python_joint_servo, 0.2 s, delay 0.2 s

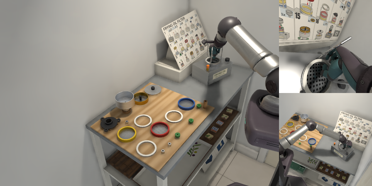R joints 45 73 -36 56 60 26 -30, 417 -636 972, 0 0 -100, 43 -90 0, 9, tips 17 30 106, 18 64 107, 7 44 74, -10 41 65, -21 39 58. Torso joints 836. Base. Camera 198 854 1769, 39 -71 -59, -90 -42 -8
arm.servo_j([0.787, 1.280, -0.628, 0.985, 1.043, 0.450, -0.515])
arm.gripper.move(0.009)
arm.move_thumb(0.017, 0.030, 0.106)
arm.move_index(0.018, 0.064, 0.107)
arm.move_middle(0.007, 0.044, 0.074)
arm.move_ring(-0.010, 0.041, 0.065)
arm.move_little(-0.021, 0.039, 0.058)
torso.move(0.836)
base.move(0.000, 0.000, 0.000)

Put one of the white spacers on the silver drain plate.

arm.servo_j([0.771, 1.222, -0.656, 1.006, 1.016, 0.495, -0.489])
arm.move_middle(0.007, 0.044, 0.073)
arm.move_ring(-0.010, 0.040, 0.066)
arm.move_little(-0.021, 0.040, 0.059)
